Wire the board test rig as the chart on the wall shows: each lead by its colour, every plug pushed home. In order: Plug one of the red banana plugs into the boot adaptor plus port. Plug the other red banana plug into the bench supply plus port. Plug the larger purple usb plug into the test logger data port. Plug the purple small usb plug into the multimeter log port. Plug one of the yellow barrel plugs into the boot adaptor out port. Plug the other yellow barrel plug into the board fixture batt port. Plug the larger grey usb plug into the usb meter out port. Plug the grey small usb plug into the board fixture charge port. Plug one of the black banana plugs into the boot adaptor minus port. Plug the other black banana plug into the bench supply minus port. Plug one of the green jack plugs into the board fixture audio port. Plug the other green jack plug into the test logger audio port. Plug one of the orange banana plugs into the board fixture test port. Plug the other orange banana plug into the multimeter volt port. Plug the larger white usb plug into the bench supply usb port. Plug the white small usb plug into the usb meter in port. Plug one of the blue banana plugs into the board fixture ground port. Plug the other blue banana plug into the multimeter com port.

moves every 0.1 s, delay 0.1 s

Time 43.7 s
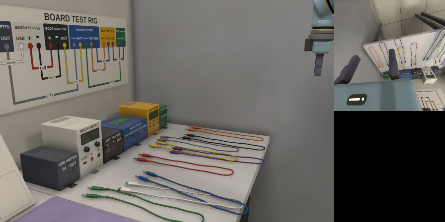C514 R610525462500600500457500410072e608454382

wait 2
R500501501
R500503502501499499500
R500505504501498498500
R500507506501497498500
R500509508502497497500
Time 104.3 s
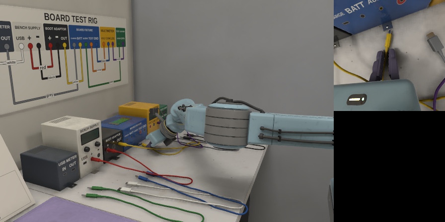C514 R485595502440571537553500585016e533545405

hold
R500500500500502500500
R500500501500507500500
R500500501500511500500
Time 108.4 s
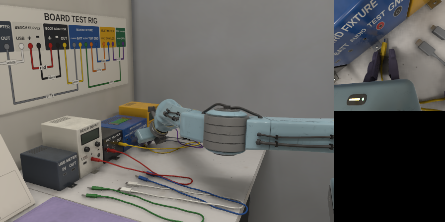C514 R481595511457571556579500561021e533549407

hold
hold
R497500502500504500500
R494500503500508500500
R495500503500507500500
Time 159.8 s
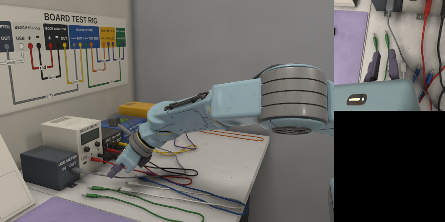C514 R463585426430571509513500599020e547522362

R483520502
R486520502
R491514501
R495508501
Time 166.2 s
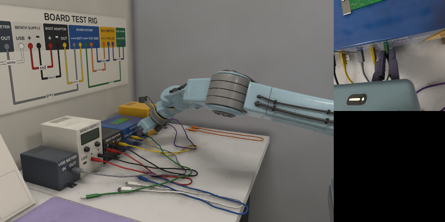C514 R475586511438572530544500590008e537530422

hold
R500500500500500500510
R500500500500500500507
hold
hold
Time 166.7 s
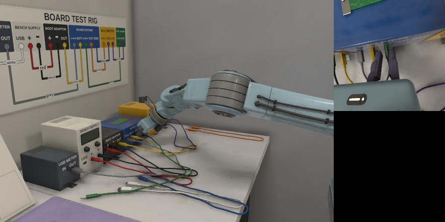C514 R475586511438572530544500590016e537530422

hold
R502496500500500501500
R505490499
R509484491
R512481481501500500505
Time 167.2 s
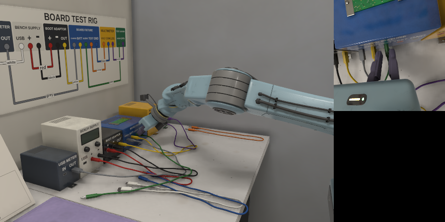C514 R477582509437571530544501590016e537527419

R509484468501499500500
R501492456500497500500
R495498449500495500500e502491458
R493500447500495500500e503495457
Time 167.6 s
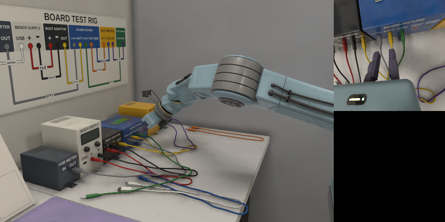C514 R478578491435571528540500592021e538520403

R492501447500495500500e505495459
R492501447500494500500e507494461
R492501447500494500500e508496462
R492501447500495500500e509497462
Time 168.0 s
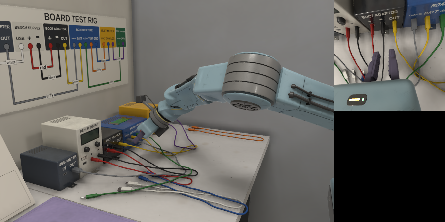C514 R475578468433571523532500595021e541518386

R492501448500495500500e511497463
R492500447500495500500e512497465
R492501447500494499500e513499466
R492501447500494499500e514498467
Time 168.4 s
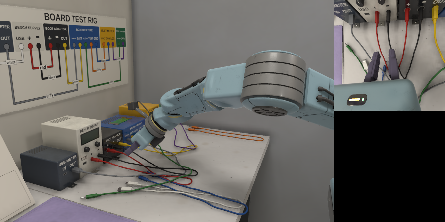C514 R472578448432571518526500597021e545517373

R492501447500495500500e514500468
R492501447500495500500e515501469
R492503453500495500500e513503475
R491504463500495500500e508504483
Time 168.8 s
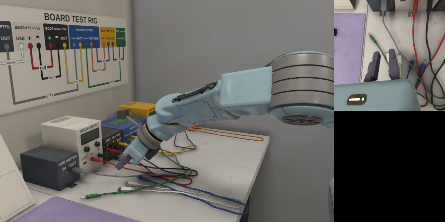C514 R468579425431571513517499598021e551517359

R491505476e503505491
R493506489e499505498
R496505497e498505500
R498502500
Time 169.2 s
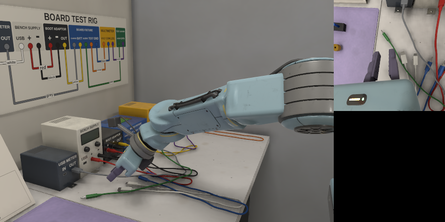C514 R465581417430571510514499599021e553519354

hold
hold
hold
R499500502500495500500
R499500504500489500500
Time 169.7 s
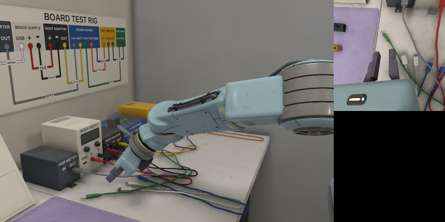C514 R465581417430571510513499599021e553519354

R498500505499486500500
R498499505500485500500
R499499505500484500500
R499500505500483500500
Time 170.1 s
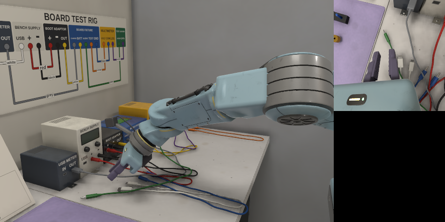C514 R464581419430571495492499600021e550517361

R499500505499484500500
R499500504499487500500
R498500505500491500500e494502513
R498500505
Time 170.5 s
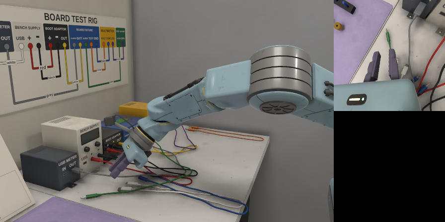C514 R463581421433571479470500595021e545516372

R499500503500499500500
hold
hold
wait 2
R492508497
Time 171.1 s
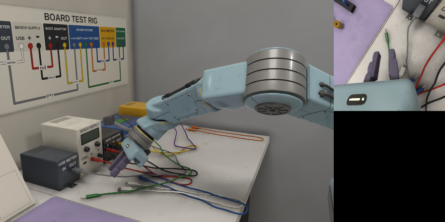C514 R463581422433571478469500595021e545516373

R484516495
R481520494500499500500
R482518494
R484520495
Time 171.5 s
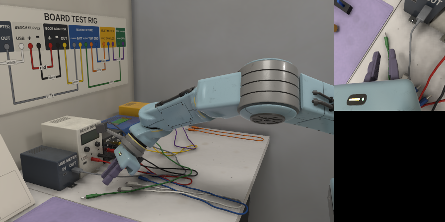C514 R458587420433571478469500595021e543521374

R487520496
R491514497
R495508498
hold
